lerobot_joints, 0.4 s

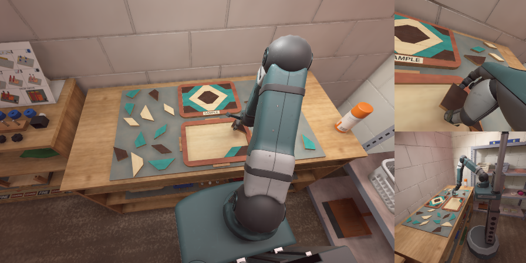R joints 25 48 122 -24 23, 511 -176 96, 8 22 -97, 73 -68 -9, 33, tips 15 15 124, 15 81 125, 6 45 63. Torso joints 814. Base. Head -13 57. Camera 8 158 906, 53 -12 -84, -22 -98 0
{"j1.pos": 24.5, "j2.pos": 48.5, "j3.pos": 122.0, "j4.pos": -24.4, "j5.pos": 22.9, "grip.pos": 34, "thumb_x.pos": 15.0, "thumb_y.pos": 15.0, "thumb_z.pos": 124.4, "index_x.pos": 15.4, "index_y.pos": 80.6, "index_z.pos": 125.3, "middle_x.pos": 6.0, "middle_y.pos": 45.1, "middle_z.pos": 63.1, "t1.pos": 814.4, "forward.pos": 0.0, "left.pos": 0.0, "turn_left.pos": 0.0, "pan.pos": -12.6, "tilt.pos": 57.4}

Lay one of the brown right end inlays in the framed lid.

{"j1.pos": 14.0, "j2.pos": 46.3, "j3.pos": 131.8, "j4.pos": -30.5, "j5.pos": 22.4, "grip.pos": 18, "thumb_x.pos": 16.0, "thumb_y.pos": 23.8, "thumb_z.pos": 123.7, "index_x.pos": 15.6, "index_y.pos": 73.5, "index_z.pos": 125.2, "middle_x.pos": 6.1, "middle_y.pos": 45.1, "middle_z.pos": 63.0, "t1.pos": 814.4, "forward.pos": 0.0, "left.pos": 0.0, "turn_left.pos": 0.0, "pan.pos": -12.6, "tilt.pos": 57.3}
